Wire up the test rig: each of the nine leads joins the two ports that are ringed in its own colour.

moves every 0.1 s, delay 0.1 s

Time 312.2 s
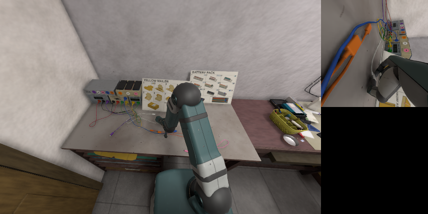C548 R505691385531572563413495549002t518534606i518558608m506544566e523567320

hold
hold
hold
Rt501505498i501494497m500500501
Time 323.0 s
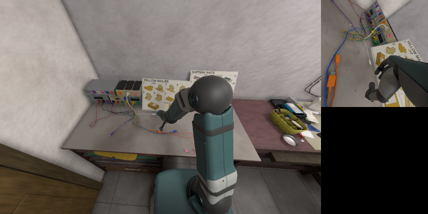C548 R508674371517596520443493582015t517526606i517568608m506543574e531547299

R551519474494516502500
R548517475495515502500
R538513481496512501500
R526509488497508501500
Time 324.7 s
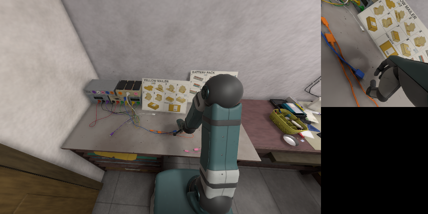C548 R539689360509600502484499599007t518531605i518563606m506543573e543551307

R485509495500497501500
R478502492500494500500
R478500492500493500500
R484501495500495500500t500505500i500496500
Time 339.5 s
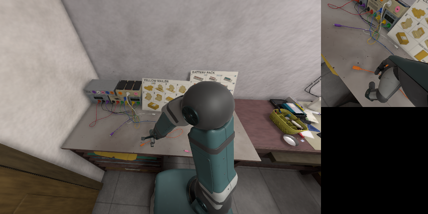C548 R486678328483592466489533594014t518526606i517568608m507543574e525542286

R530495496485533499500
R529495497486533498500
R529495497486534497500
R529496496487534497500
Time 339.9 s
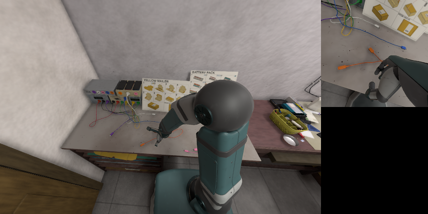C548 R497676326465585459532551580014t518526606i517568608m507543574e530540284

R529497496488534496500
R529497496488534495500
R529499496488534495500
R527500496488534494500
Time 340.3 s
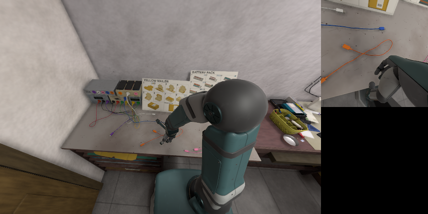C548 R508674324451580465566560545014t518526606i517568608m507543574e534539283

R525502495488534493500
R523503494489534492500
R522504494489533491500
R521504494490533491500
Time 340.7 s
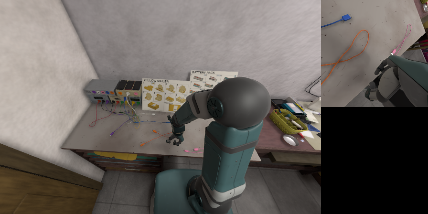C548 R519675323444580479582557499014t518526606i517568608m507543574e537540286

R520505494490533489500
R519506494490533488500
R518507494489532487500
R518508495489532486500
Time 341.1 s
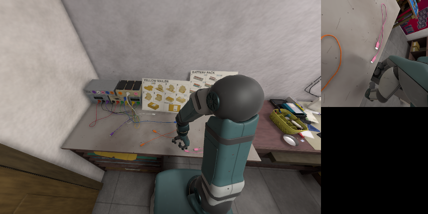C548 R529677321449586492578542453014t518526606i517568608m507543574e539542291

R518508495489532485500
R518508495490531484500
R517508494490529484500
R516508495490527484500
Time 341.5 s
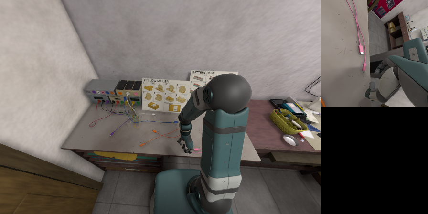C548 R537680319466594498554518418014t518526606i517568608m507543574e541546300

R512507497492520487500
R507505498495513491500
R503502499498506495500
R501500499499502498500
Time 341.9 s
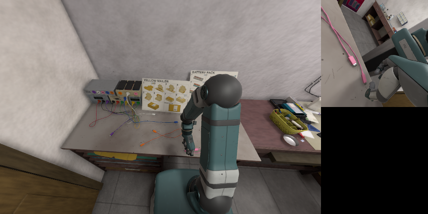C548 R543683317481598495530501405014t518526606i517568608m507543574e542551307

hold
R500500500
R500502500
R503509500500501500500
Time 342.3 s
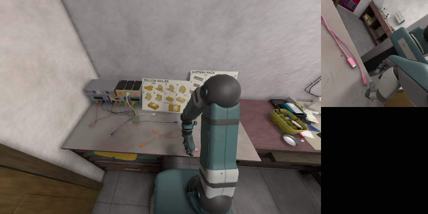C548 R543683317484599495527499404014t518526606i517568608m507543574e542551308

R505517500500502500500
R504522500
R502521500t500505500i500495500
R500514500
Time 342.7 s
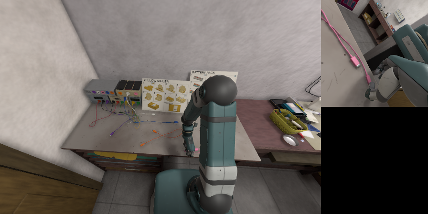C548 R545689317483598495525499403014t518526606i517568608m507543574e543555313

R499507501i501495500
Ri501494500
Rt500501500
Rt500501500i500495500
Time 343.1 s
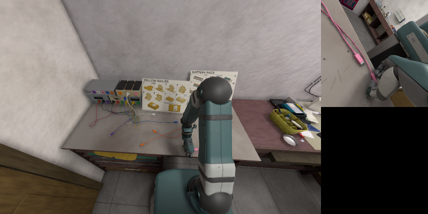C548 R544693317484598495525499403007t518531606i518563608m507543574e543558316

R499501501t500503500i500495500
Rt500500499i500499500
Rt500502498i500498499m500500499
Rt501504497i501496497m500500497
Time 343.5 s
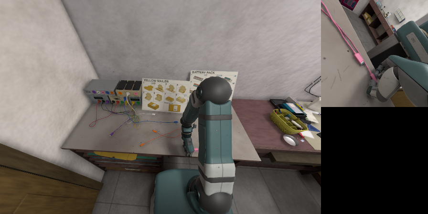C548 R544693317484599495525499403004t517532607i518558608m507543574e543558316

Rt501505498i501496498
Rt501505498i501495498m500500497
Rm500500497
R500501500500499501500m500500497
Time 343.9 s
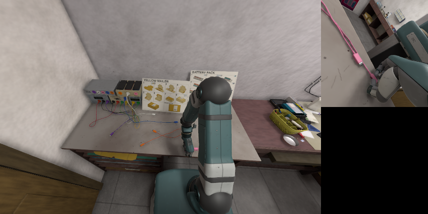C548 R544693317484599495525499403002t518534605i519558607m507543571e543558316

R497500501499494504500t500503499i500495499m500500497
R493500502497489507500i500496499m500500497
R489500503494483512500t500502499m500500497
R487500503492479516500m500500497
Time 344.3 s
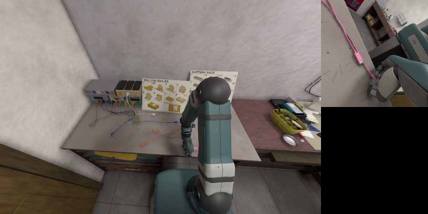C548 R543693318481598493530499405002t518534606i518558607m507543567e542558316

R488500504489478518500i500497499m500501498
R490500503486479519500t500501499
R494500503483482520500m500501501
R498501502482485520500
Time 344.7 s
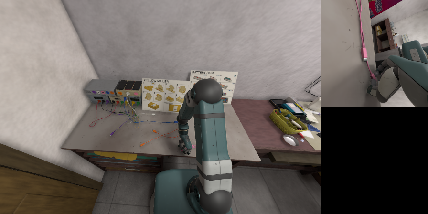C548 R537692318463588469559497419002t518534606i518558607m507544564e540564321

R500501501484490516500
R501501500487494512500
R501501500492497507500
hold
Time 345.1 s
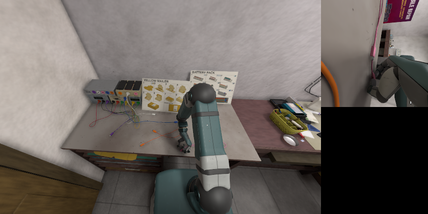C548 R536691318452568445572495431002t518534606i518558608m507545565e541573328

R500500500
hold
hold
hold
